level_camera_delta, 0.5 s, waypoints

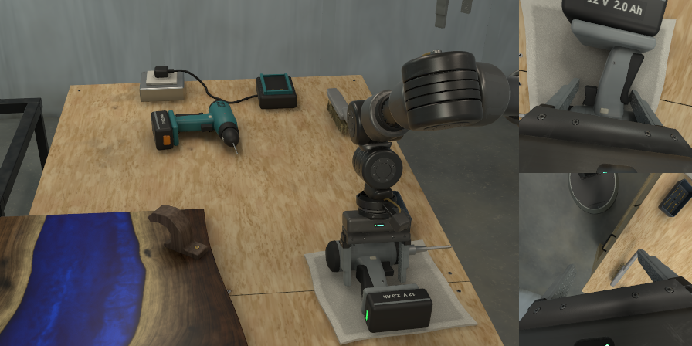R 419 510 1480, 0 100 0, -64 0 -77, 110. L 209 828 989, 3 96 -27, -100 0 -10, 90. Camera 851, 0 52 85, 100 0 0

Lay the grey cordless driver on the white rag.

R500500500 L499429512
